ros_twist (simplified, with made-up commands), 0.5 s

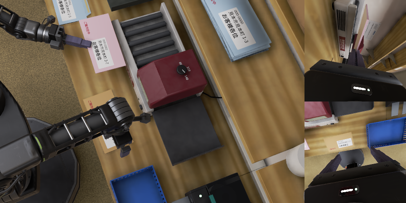R 433 -198 1067, 0 0 -100, 0 -100 0, 110. L 491 212 918, 80 -61 0, 0 0 100, 3. Camera 297 -461 2302, 22 25 -94, 90 -41 10

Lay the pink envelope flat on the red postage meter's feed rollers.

right_twist: {linear: {x: 0.000, y: 0.000, z: 0.000}, angular: {x: 0.00, y: 0.00, z: 0.00}}
right_gripper: {position: 0.110}
left_twist: {linear: {x: 0.103, y: -0.027, z: 0.014}, angular: {x: 0.02, y: 0.06, z: 0.02}}
left_gripper: {position: 0.000}
